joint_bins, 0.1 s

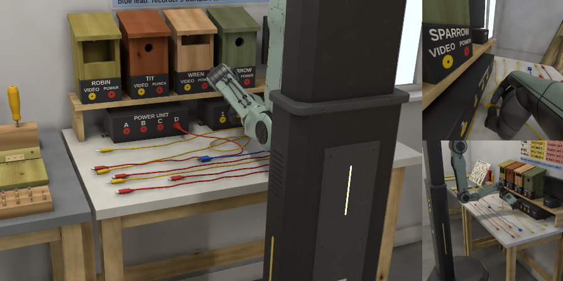R joints -1 -2 106 -40 -83 103, 556 -125 31, 47 -4 -88, -9 -100 0, 0, tips 22 41 129, 25 66 131, 8 54 75, -14 52 68. Torso joints 673. Base. Camera -976 626 630, 86 -36 -36, -38 -93 1

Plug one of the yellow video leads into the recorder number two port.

128 129 126 128 128 128 0 128 128 128 128 128 128 128 128 128 128 128 128 128 128 128 128
